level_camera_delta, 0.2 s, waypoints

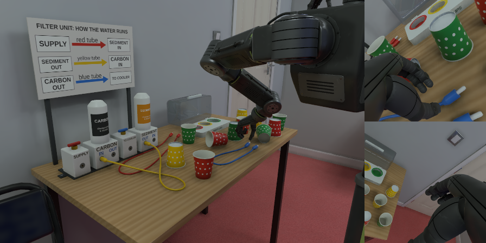R 580 -155 1180, 0 100 0, -54 0 84, 81, tips 13 -10 103, 18 89 104, 3 90 105, -11 90 102, -24 88 86. L 279 364 1057, 5 99 12, 80 3 -60, 24, tips 13 -21 105, 20 -58 105, 6 -57 106, -8 -33 56, -18 -33 50. Base. Camera 418, 0 27 96, 100 -1 0

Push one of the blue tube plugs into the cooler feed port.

R500500500500500500500 L502510506507502496501t500500500i501500500r500500500l500500500 B500500500
